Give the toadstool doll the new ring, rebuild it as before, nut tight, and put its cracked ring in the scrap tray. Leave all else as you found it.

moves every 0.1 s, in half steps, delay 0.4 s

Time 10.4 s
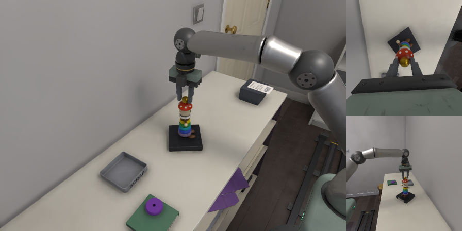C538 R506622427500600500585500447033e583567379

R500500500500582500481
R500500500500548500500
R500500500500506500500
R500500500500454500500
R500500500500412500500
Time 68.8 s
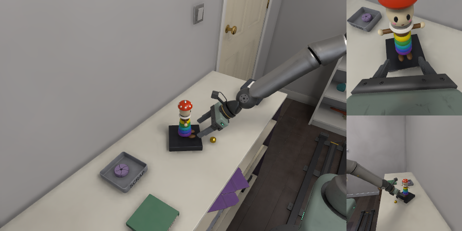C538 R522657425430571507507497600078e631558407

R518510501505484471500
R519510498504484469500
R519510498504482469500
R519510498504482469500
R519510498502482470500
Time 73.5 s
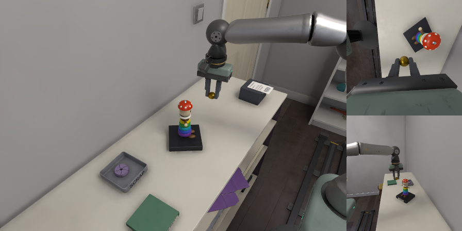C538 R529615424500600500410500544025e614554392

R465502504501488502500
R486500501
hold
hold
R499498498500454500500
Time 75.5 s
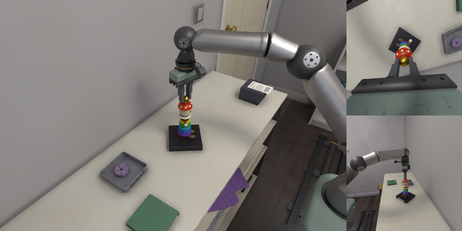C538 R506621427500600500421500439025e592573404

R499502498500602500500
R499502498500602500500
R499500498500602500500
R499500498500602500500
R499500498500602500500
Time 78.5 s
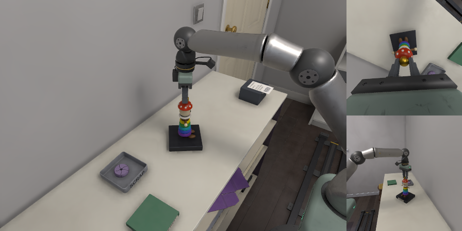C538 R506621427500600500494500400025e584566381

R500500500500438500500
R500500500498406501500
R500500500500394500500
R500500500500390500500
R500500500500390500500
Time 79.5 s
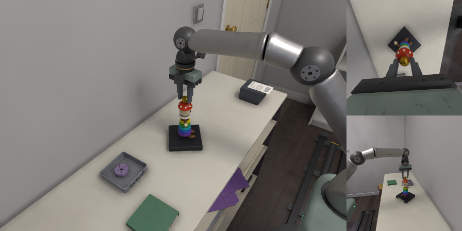C538 R506621427500600500584500446033e586567385

R500500500500390500500
R500500500499392498500
R502500499499390498500e507506522
R500500500500390500500
R500500500500390500500
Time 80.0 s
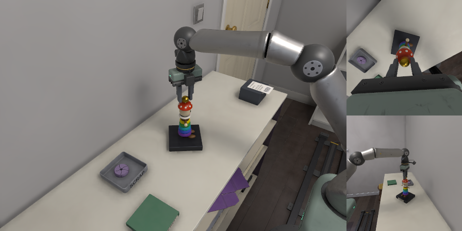C538 R506621427500600500589500546033e588567389

R499500498500390500500
R500500500500390500500
R502500499500390500500
R500500500500390500500
R500500500500390500500
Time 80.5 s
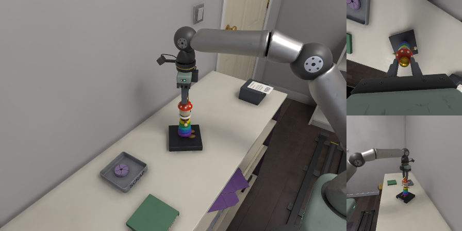C538 R506621427500600500505500600033e590568394

R500500500500392500500
R500500500500392500500e507512522
R500500500500390500500
R501500502500392500500
R500500500500400500500
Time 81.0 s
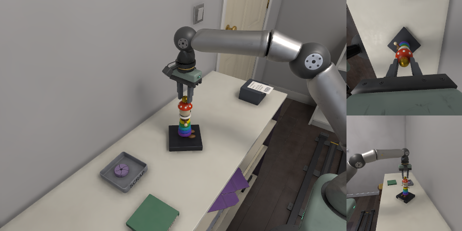C538 R506621427500600500422500563033e592569398

R500502500500416500481
R499500498500452500500
R500500500500494500500
R499500498500546500500
R499500498500590500500
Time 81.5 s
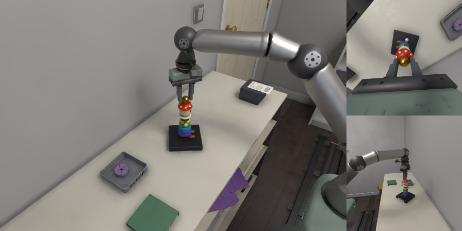C538 R506621427500600500409500458033e593572403

R499500498500606500500
R499500498500610500500
R499500498500610500500
R499500498500610500500
R499500498500610500500e499494488
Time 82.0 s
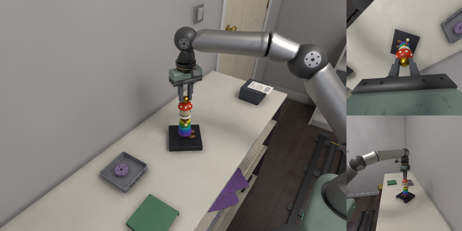C538 R506621427500600500404500470025e593571402

R499500498500610500500
R499500498500610500500
R499500498500610500500
R499500498500610500500
R499500498500610500500
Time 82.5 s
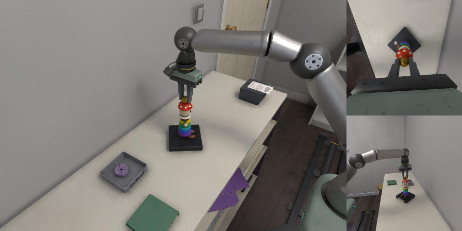C538 R506621427500600500426500568025e592569398

R499500498500608500500
R499500498500608500500
R499500498500610500500
R499500498500610500500
R499500498500610500500
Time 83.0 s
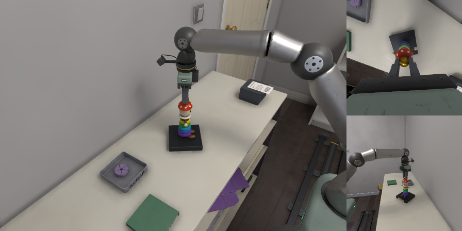C538 R506621427500600500522500598025e590567393

R499500498500610500500
R499500498500610500500
R499500498500610500500
R499500498500610500500e494502492
R499500498500610500500
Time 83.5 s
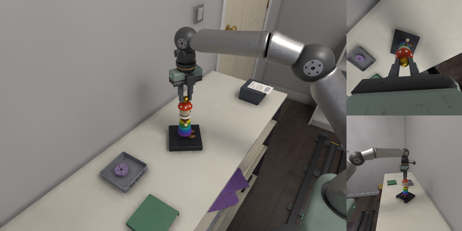C538 R506621427500600500595500531025e588566388

R499500498500610500500
R499500498500610500500
R499500498500610500500
R499500498500602500500
R499500498500562500500
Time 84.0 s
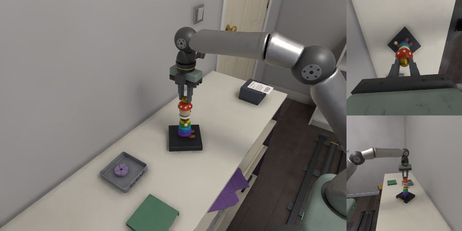C538 R506621427500600500574500433025e586566385

R499500498500522500500
hold
hold
R499500498500486500510
R499500498500470500508
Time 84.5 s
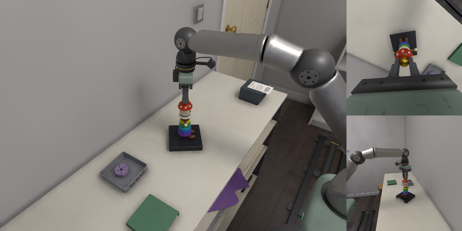C538 R506622427500600500494500400025e584566381

R499500498500436500500
R501500502500406500500
R501500502499394498500
R500500500499390498500
R498502501500390500500
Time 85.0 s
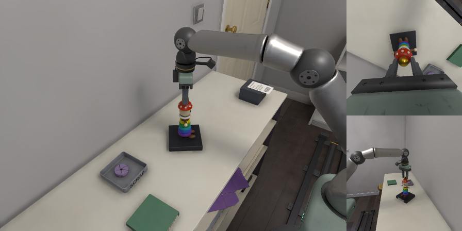C538 R506621426500600500503500400033e584566381

R501500502500390500500
R500500500500390500500
R500500500500390500500
R500500500500390500500
R500500500499392498500e510502523
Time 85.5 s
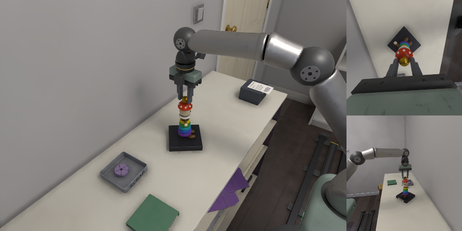C538 R506621426500600500578500438033e586567385

R500500500499392498500
R500500500500390500500
R500500500500390500500
R500500500500390500500
R500502500500390500500
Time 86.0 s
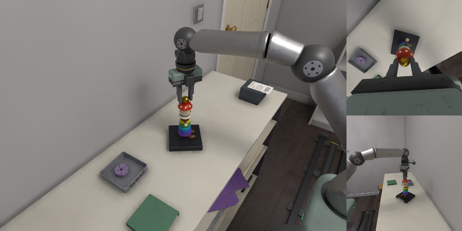C538 R506621426500600500589500546033e588567389

R500500500500390500500
R500500500500390500500
R500500500500390500500
R500500500500392500500
R500500500500390500500
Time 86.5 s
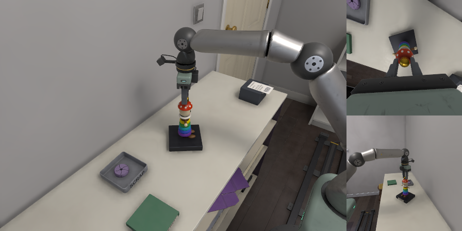C538 R506622426500600501505499600033e590567394

R500500500500390500500e506512524
R500500500500390500500
R501502502500390500500
R500498500500392500500
R500500500500402500500
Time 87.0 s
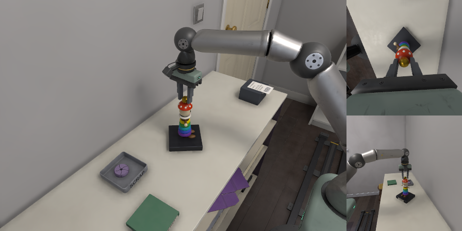C538 R506621426500600500416499555033e592569398

R500502500500416500481
R500500500500452500500
R497500500500494500500
R497500500500546500500
R497500500500590500500
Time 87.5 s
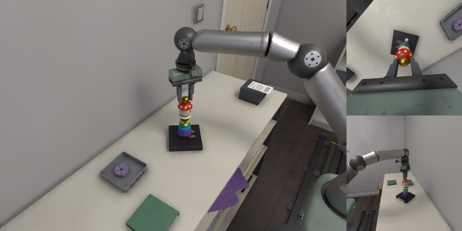C538 R506622427500600500409500458033e593572403

R497500500500608500500
R499500498500612500500
R499500498500612500500
R499500498500612500500e495494486
R499500498500612500500
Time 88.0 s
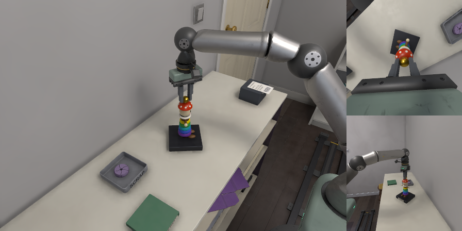C538 R506622427500600500408500460025e593571403

R499500498500610500500
R499500498500610500500
R499500498500610500500
R499500498500610500500
R499500498500610500500
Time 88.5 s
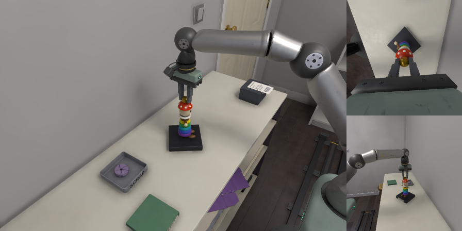C538 R506622427500600500427500568025e592569398

R499500498500610500500
R499500498500608500500
R499500498500608500500
R499500498500610500500
R499500498500610500500
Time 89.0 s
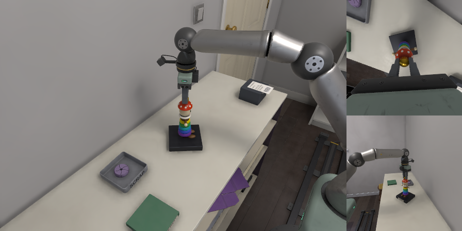C538 R506622427500600500522500598025e590567393

R499500498500610500500e494500492
R499500498500610500500
R499500498500610500500
R499500498500610500500
R499500498500610500500
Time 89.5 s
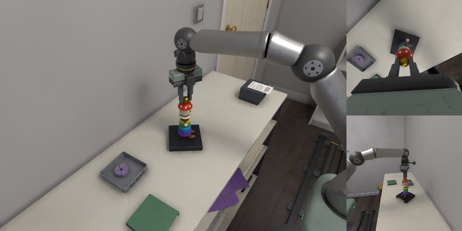C538 R506622427500600500595500531025e588566388

R499500498500610500500
R499500498500608500500
R499500498500608500500
R499500498500602500500
R499500498500564500500
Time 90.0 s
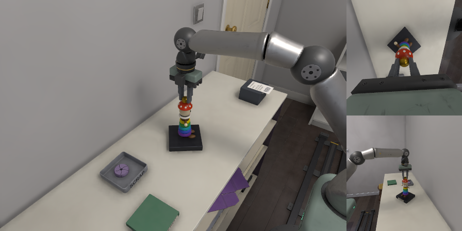C538 R506622427500600500574500433025e586566385

R499500498500522500500
hold
hold
R499500498500488500510
R499500498500470500508
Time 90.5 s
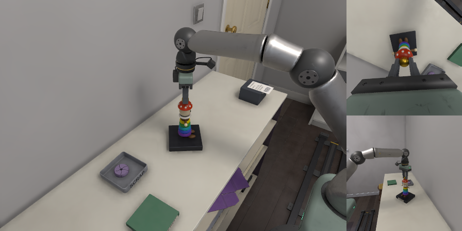C538 R506622427500600500494500400025e584566381

R499500498500436500500
R500500503500406500500
R500500503500394500500
R500502500500390500500
R502500499500390500500
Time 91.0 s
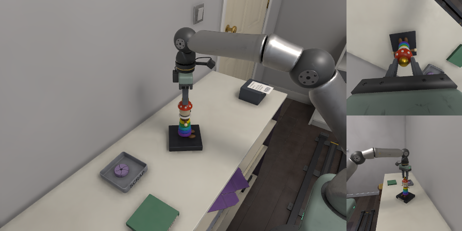C538 R506622426500600500499500400035e584566381

R500500500500390500500
R501500502500390500500
R501500502500390500500e510502523
R500500500500390500500
R500500500500392500500
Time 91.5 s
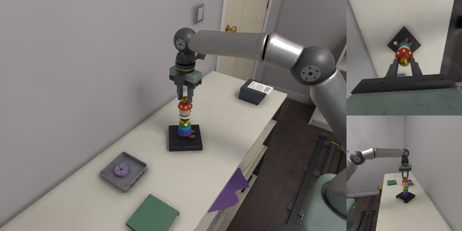C538 R506622426500600500584500446033e586566385

R499500498499392498500
R500500500499390498500
R500502500500390500500
R500500500500390500500
R500500500500390500500
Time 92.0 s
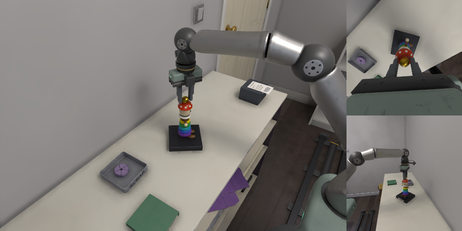C538 R506622426500600501589500546033e589567389

R500500500500390500500
R500498500500390500500
R498500501500392500500
R500502500500392500500e508508524
R502500499500390500500
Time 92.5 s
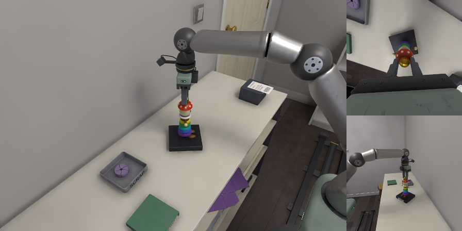C538 R506622426500600500505500600033e590568394

R500500500500390500500
R500500500500390500500
R500500500500390500500
R500500500500392500500
R500500500500400500500
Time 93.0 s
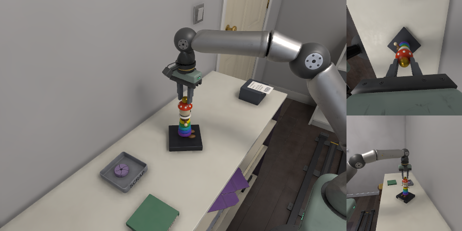C538 R506622426500600500416500555033e592570399

R500500500500416500481
R500500500500452500500
R499500498500494500500
R499500498500546500500
R499500498500590500500
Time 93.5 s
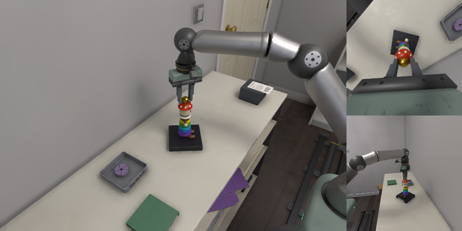C538 R506622426500600500409500458033e593572403

R499500498500608500500
R499500498500610500500
R499500498500610500500e497494490
R499500498500608500500
R499500498500610500500
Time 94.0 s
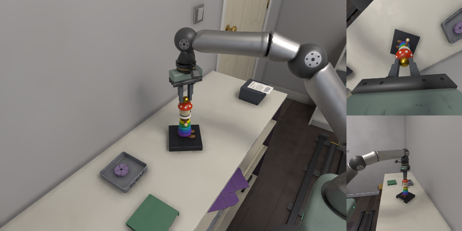C538 R506622427500600500404500471025e593571402

R499500498500610500500
R499500498500610500500
R499500498500610500500
R499500498500610500500
R499500498500610500500
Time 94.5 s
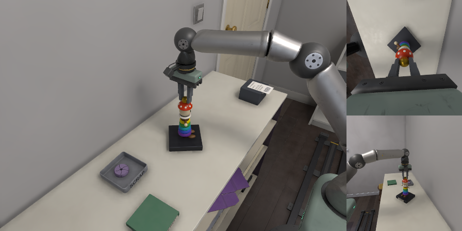C538 R506622427500600500426500568025e592569398

R499500498500610500500
R499500498500608500500
R499500498500608500500
R499502498500610500500
R499502498500610500500
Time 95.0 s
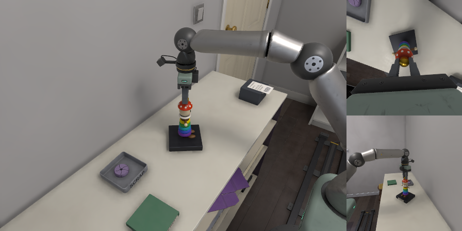C538 R506622427500600500522500598025e590567393

R499502498500610500500
R499502498500610500500e494500489
R499502498500610500500
R499502498500610500500
R499502498500610500500
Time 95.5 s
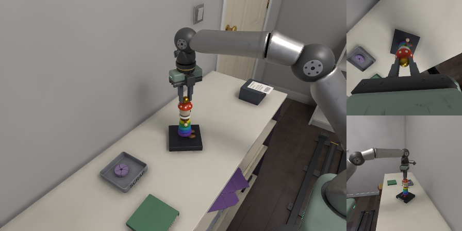C538 R506622427500600500595500531025e588566388

R499502498500610500500
R499502498500610500500
R499502498500610500500
R499502498500602500500
R499502498500562500500
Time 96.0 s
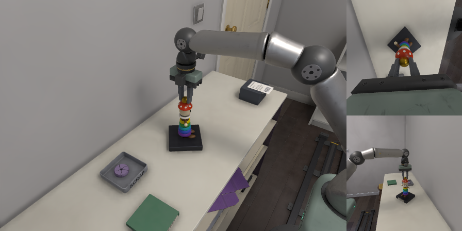C538 R506622427500600500574500433025e586566384

R499500498500522500500
hold
hold
R499500498500486500510
R499500498500470500508
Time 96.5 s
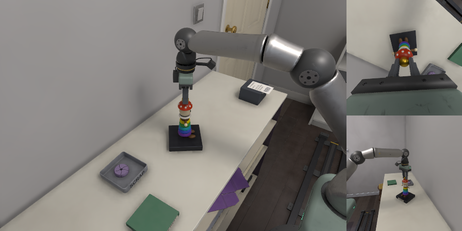C538 R506622427500600500494500400025e584566381

R500502500500436500500
R501502502500406500500
R501500502500392500500
R500500500500390500500
R500500500500390500500e510502523
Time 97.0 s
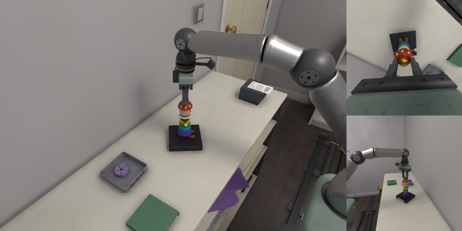C538 R506622426500600500503500400034e584566381

R500500500500390500500
R501500502500392500500
R499500498500390500500
R500500500500390500500
R500500500500390500500
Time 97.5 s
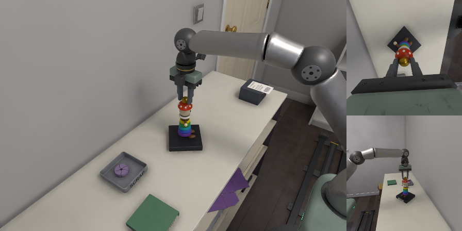C538 R506622426500600500584500446033e587566385

R500500500500390500500
R500500500502390499500
R500500500502390499500
R500500500500390500500
R500500500500392500500
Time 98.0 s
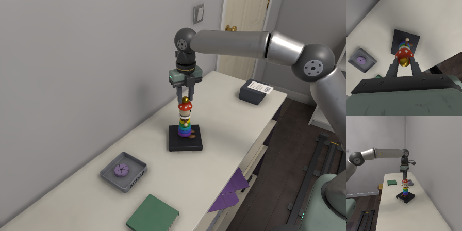C538 R506622426500600500589500546033e589567389

R500500500500390500500
R500500500500390500500
R501500502500392500500e507508525
R500500500500390500500
R498502501500390500500
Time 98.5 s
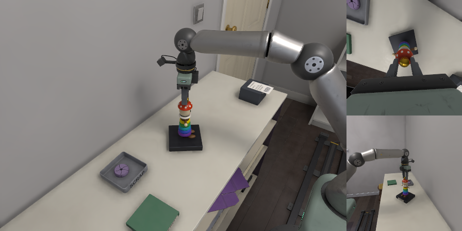C538 R506622426500600500505500600033e590568393

R499500498500390500500
R500500500500390500500
R500500500500390500500
R500500500500392500500
R500500500500400500500
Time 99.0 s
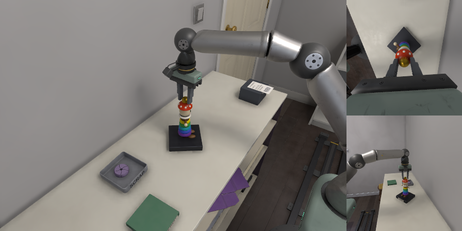C538 R506622426500600500416500554033e592570399

R500500500500416500481
R500500500500452500500
R500500500500494500500
R499500498500546500500
R499500498500590500500
